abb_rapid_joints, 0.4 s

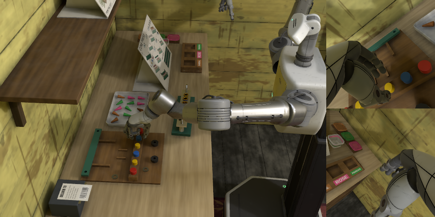R joints 72 134 -57 111 -93 86 -115, 347 -609 332, 0 0 -100, 42 -91 0, 104, tips 9 -10 133, 25 112 135, 7 113 135, -11 113 131. L joints 101 57 -114 111 53 -51 98, 707 176 97, 0 0 -100, -100 -7 0, 36, tips 14 -24 134, 26 -77 135, 7 -77 135, -11 -43 71. Torso joints 638. Base. Camera 447 1370 1189, 10 -78 -61, -99 -12 0
T_ROB_R: MoveAbsJ [71.6,133.8,-57.4,111.1,-92.6,85.8,-115.3], vmax, fine, tool0;
T_ROB_R: g_MoveTo 103.7;
T_ROB_R: Set_thumb [8.8,-9.9,133.1];
T_ROB_R: Set_index [24.9,112.2,134.9];
T_ROB_R: Set_middle [6.5,112.7,135.3];
T_ROB_R: Set_ring [-11.4,113.1,131.3];
T_ROB_L: MoveAbsJ [100.8,56.9,-113.5,110.8,53.2,-51.3,98.2], vmax, fine, tool0;
T_ROB_L: g_MoveTo 36.2;
T_ROB_L: Set_thumb [14.3,-24.4,134.0];
T_ROB_L: Set_index [25.8,-76.6,135.0];
T_ROB_L: Set_middle [6.6,-77.0,135.2];
T_ROB_L: Set_ring [-10.7,-43.5,71.1];
Set_torso [638.5];
Set_base [0.0,0.0,0.0];

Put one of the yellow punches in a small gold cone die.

T_ROB_R: MoveAbsJ [71.6,133.8,-57.5,111.1,-92.6,85.8,-115.3], vmax, fine, tool0;
T_ROB_L: MoveAbsJ [98.8,57.0,-113.7,109.6,51.2,-50.5,98.6], vmax, fine, tool0;
T_ROB_L: Set_thumb [14.2,-23.6,134.0];
T_ROB_L: Set_index [25.8,-76.5,135.0];
T_ROB_L: Set_middle [6.6,-76.9,135.2];
T_ROB_L: Set_ring [-10.6,-43.5,70.8];
Set_base [0.1,-0.1,0.0];
